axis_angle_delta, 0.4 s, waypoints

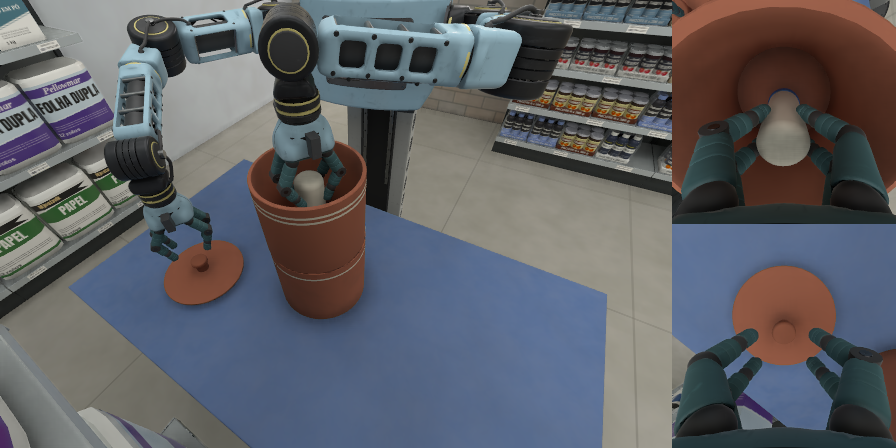R 550 -271 102, 0 0 -100, -68 73 0, 52, tips 19 -34 131, 19 34 131, -19 34 131, -19 -34 131. L 490 9 270, 0 0 -100, -73 68 0, 24, tips 19 20 130, 19 -21 130, -19 -23 130, -19 21 131. Base. Camera 838 194 596, -64 -26 -72, -33 94 -5

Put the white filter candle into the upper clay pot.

right position: 0.0 0.0 0.0; rotation: -0.93 0.37 -0.02 0.1; gripper: 5.2; thumb: 0.0 0.0 0.1; index: 0.0 0.0 0.0; middle: 0.0 0.0 0.0; ring: 0.0 0.0 0.0
left position: 0.0 0.1 -0.2; rotation: 0.00 0.00 -1.00 13.2; gripper: 0.9; thumb: -0.2 -2.9 -1.4; index: 0.3 4.4 -3.0; middle: 0.3 4.6 -3.1; ring: 0.3 -4.4 -3.0
base: 0.0 0.0 0.0
